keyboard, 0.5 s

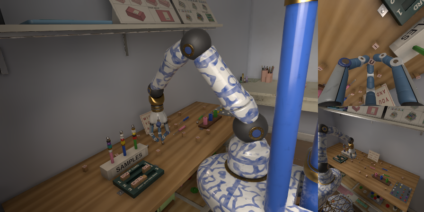R -36 461 864, -1 100 1, -88 -1 47, 14, tips 0 -13 145, 14 6 146, -15 7 146. Base. Camera 546, -3 32 95, 100 9 0

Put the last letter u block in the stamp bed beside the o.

> a43 r1 s86 e48 x14 index -1 1 0
